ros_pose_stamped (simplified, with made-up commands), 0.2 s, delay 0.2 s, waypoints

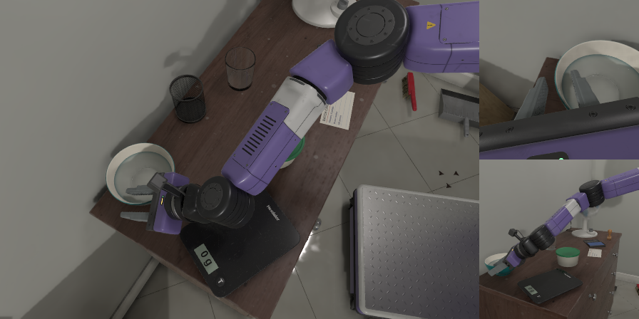R 1075 163 54, 81 -7 -58, 2 -99 16, 40. Camera 819 355 714, 6 -45 -89, -99 -15 1
pose: {position: {x: 1.0746, y: 0.1632, z: 0.0535}, orientation: {x: 0.887, y: 0.047, z: 0.456, w: 0.065}}
gripper: {position: 0.0398}

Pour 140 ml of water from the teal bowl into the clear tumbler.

pose: {position: {x: 1.0742, y: 0.1633, z: 0.0541}, orientation: {x: 0.887, y: 0.047, z: 0.454, w: 0.065}}
gripper: {position: 0.0000}
